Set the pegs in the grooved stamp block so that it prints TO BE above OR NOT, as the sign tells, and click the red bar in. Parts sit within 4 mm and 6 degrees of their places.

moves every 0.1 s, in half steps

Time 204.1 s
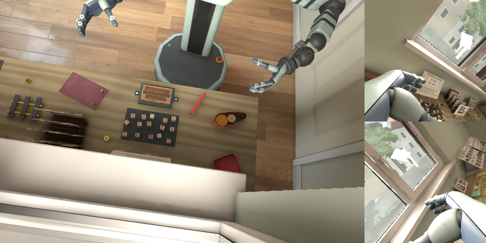C572 R453652365517502402402511483081t513490603i518589604m503590605r489590602e439625466 L579688353401504513513489599080t513510603i518411604m503411605r489410602e667689433

R500498502 L500498502
B502496502
R499500504 B507486507
B515473513
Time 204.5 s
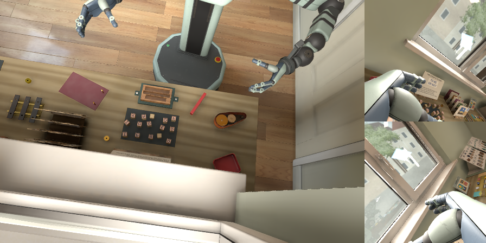C572 R453651363519502402402510482081t513490603i518589604m503590605r489590602e436625464 L578688353401503512511489599080t513510603i518411604m503411605r489410602e664689433

B522462519
B527453522
R492502498 B529448525
B529449525
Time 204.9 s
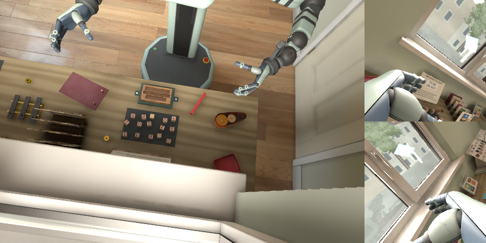C572 R435652351525502403404511475081t513490603i518589604m503590605r489590602e416626452 L562687348400504505505489599080t513510603i518411604m503411605r489410602e646689435

B527453523
B522461519
B516471514
B508485508
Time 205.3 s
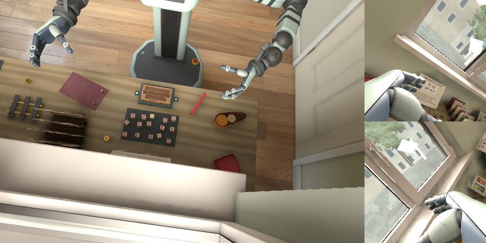C572 R425653341530502405405511470081t513490603i518589604m503590605r489590602e399625439 L552687345400505500500489599080t513510603i518411604m503411605r489410602e629689436

hold
hold
hold
hold
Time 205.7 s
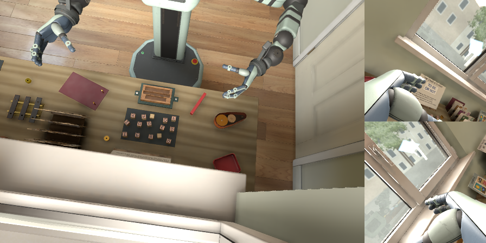C572 R427651341531502405405510470081t513490603i518589604m503590605r489590602e398625439 L553687346400504500499489599080t513510603i518411604m503411605r489410602e628689436

hold
hold
hold
hold
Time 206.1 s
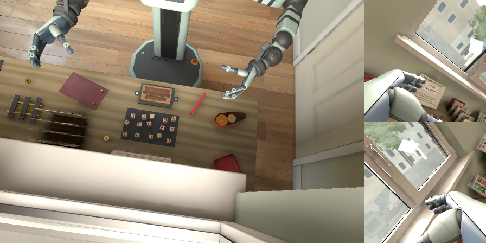C572 R426652341530502405405511470081t513490603i518589604m503590605r489590602e398625438 L552687345400504500499489599080t513510603i518411604m503411605r489410602e628689436

hold
hold
R498504502 L498502502
R498516502e500518498 L498516502e500516498
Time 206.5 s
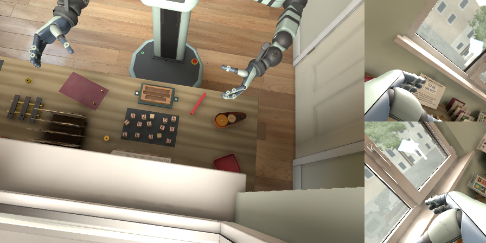C572 R426653341530502405405511470081t513490603i518589604m503590605r489590602e398625438 L552688345400504500499489599080t513510603i518411604m503411605r489410602e628689436

R500534502e500536500 L500532502e500534498
R500546502e500546498 L502546502e500544500
R500552502e501544494 L500552502e500542500
R499550504e501544494 L500548502e500542500
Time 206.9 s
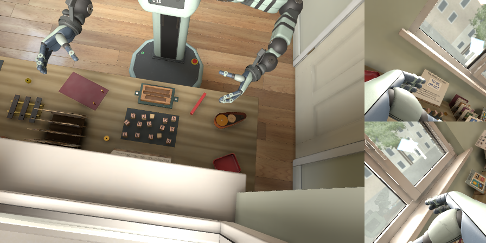C572 R426663341530502405405511470081t513490603i518589604m503590605r489590602e398634438 L552699345400504500499489599080t513510603i518411604m503411605r489410602e628698436

R499544504e500544498 L500542502e500542498
R499534504e500542502 L499534504e500542498
R500522502e499536506 L499524504e500536498
hold
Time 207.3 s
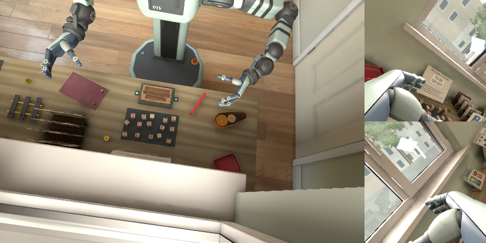C572 R426670341530502405405511470081t513490603i518589604m503590605r489590602e398642438 L553705345400504500499489599080t513510603i518411604m503411605r489410602e628707436

hold
R499498504
hold
hold
hold
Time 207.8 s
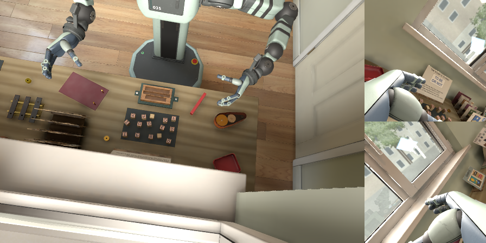C572 R426670341530502405405511470081t513490603i518589604m503590605r489590602e398643438 L553705345400504500499489599080t513510603i518411604m503411605r489410602e628707436

Li499500500m500511500r500504501
L498498502i497500500m500533492r500523499
Li496500500m501547473r501550481
Li496500500m502538461r502549460
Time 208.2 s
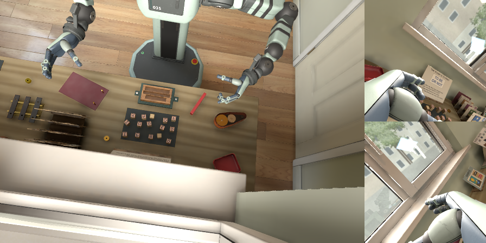C572 R426670341530502405405511470081t513490603i518589604m503590605r489590602e398643438 L552705345400504500499489599066t513510603i514411604m504453588r489450593e628707436

Lm502519467r502529457
hold
hold
Lr500500496
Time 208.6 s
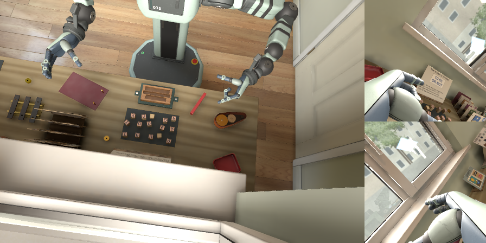C572 R426670341530502405405511470081t513490603i518589604m503590605r489590602e398643438 L552705345400504500499489599060t513510603i513411604m505463563r491467557e628707436

Lm500500499
Ri499500500m500489500r500496501
Ri497500500m500467492r500476499
Ri496500500m501453473r501450481
Ri496500500m502461461r502451459
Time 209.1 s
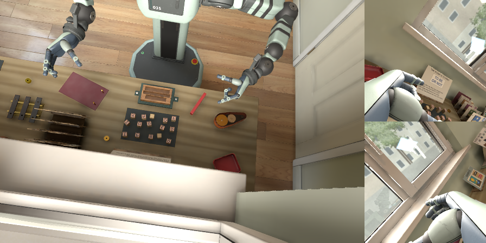C572 R426670341530502405405511470070t513490603i515589604m504556596r489562600e398643438 L552705345400504500499489599061t513511603i513411604m505463562r491467555e628707436

Rm502481467r503472456
Rr501493472
Rm500499494r500499492
Rr500500497
